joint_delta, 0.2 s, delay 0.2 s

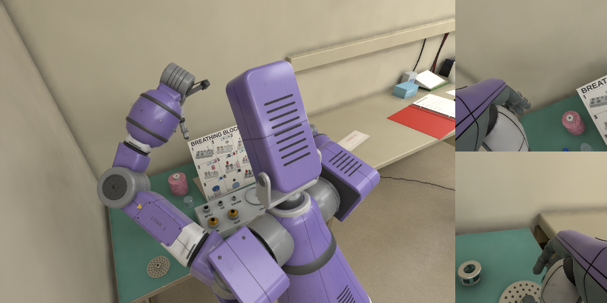R joints 34 50 14 73 41 -58 40, 516 -589 52, 31 24 -92, 60 -80 0, 19, tips 17 23 107, 17 71 108, 6 44 74, -10 40 66. L joints 131 21 -58 91 73 -115 61, 486 50 480, 0 0 -100, -100 0 0, 96, tips 15 12 123, 21 -106 124, 4 -106 125, -13 -107 122. Torso joints 469. Base. Camera -171 349 910, 63 -48 -61, -64 -76 -7

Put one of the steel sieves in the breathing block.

R496487497498475514521499t499500500i500500500m500500500r499500499
